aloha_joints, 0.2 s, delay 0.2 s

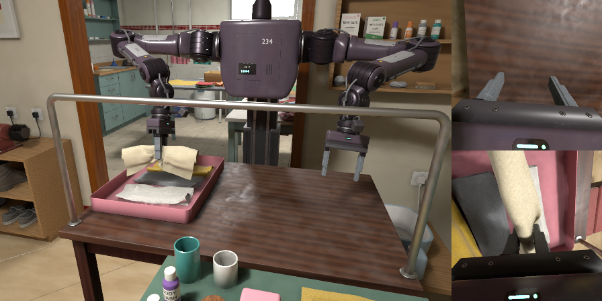R joints 109 80 -127 133 -61 -21 51, 385 -279 134, 30 5 -95, 95 -8 30, 21. L joints 73 81 -85 126 -67 -17 131, 405 289 134, 25 -8 -96, -2 -100 8, 79. Torso joints 771. Base. Camera 1268 158 510, -91 -22 -35, -23 97 0
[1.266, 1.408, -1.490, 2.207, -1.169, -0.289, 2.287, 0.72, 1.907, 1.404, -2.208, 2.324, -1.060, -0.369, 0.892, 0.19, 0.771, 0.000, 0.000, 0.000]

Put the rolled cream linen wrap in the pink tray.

[1.266, 1.408, -1.490, 2.206, -1.169, -0.289, 2.287, 0.72, 1.882, 1.386, -2.217, 2.300, -1.024, -0.381, 0.876, 0.15, 0.771, 0.000, 0.000, 0.000]
